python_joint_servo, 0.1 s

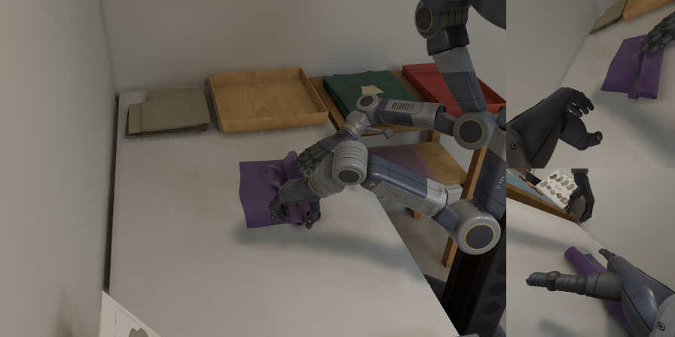R joints 78 -38 -28 111 45 -76 -92, 364 -137 42, 31 26 -92, 82 41 39, 96, tips 106 3 82, 27 143 97, 5 153 102, -18 145 97, -38 123 85. L joints 20 26 -30 93 31 -82 -26, 514 104 120, 0 0 -100, -73 68 0, 45, tips 15 -17 125, 21 -77 125, 4 -77 125, -13 -77 122, -28 -80 109. Torso joints 621. Base. Camera 778 988 912, -15 -80 -58, -98 18 0
right.servo_j([1.354, -0.661, -0.497, 1.930, 0.783, -1.333, -1.603])
right.gripper.move(0.096)
right.move_thumb(0.106, 0.003, 0.082)
right.move_index(0.027, 0.143, 0.097)
right.move_middle(0.005, 0.153, 0.102)
right.move_ring(-0.018, 0.145, 0.097)
right.move_little(-0.038, 0.123, 0.085)
left.servo_j([0.348, 0.449, -0.529, 1.626, 0.541, -1.429, -0.459])
left.gripper.move(0.045)
left.move_thumb(0.015, -0.017, 0.125)
left.move_index(0.021, -0.077, 0.125)
left.move_middle(0.004, -0.077, 0.125)
left.move_ring(-0.013, -0.077, 0.122)
left.move_little(-0.028, -0.080, 0.109)
torso.move(0.621)
base.move(0.000, 0.000, 0.000)

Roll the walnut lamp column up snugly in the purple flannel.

right.servo_j([1.361, -0.634, -0.470, 1.801, 0.823, -1.283, -1.700])
right.move_thumb(0.114, 0.009, 0.070)
right.move_middle(0.005, 0.153, 0.103)
right.move_ring(-0.018, 0.145, 0.098)
right.move_little(-0.038, 0.122, 0.086)
left.servo_j([0.349, 0.447, -0.529, 1.627, 0.541, -1.428, -0.459])
left.gripper.move(0.044)
left.move_thumb(0.015, -0.017, 0.124)
left.move_little(-0.028, -0.079, 0.109)
